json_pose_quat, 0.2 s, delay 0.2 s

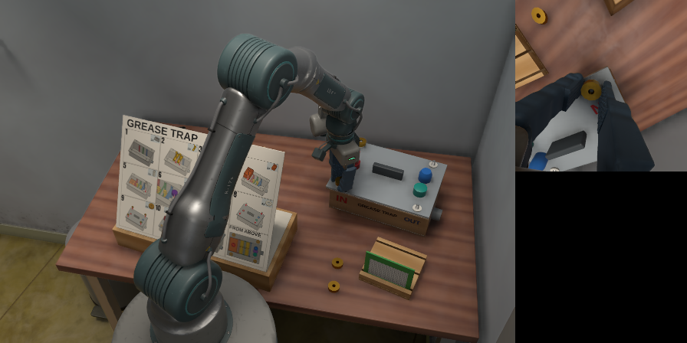R 367 -426 139, 0 -1 -100, 99 16 0, 28. Base. Camera -573 -78 1197, 69 -10 -72, -20 -98 -6
{"arm": {"position": [0.367, -0.426, 0.139], "rotation": [0.003, 0.649, 0.761, -0.001], "gripper": 0.028}, "base": [0.000, 0.000, 0.000]}

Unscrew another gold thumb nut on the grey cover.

{"arm": {"position": [0.360, -0.416, 0.139], "rotation": [0.004, 0.225, 0.974, 0.001], "gripper": 0.023}}
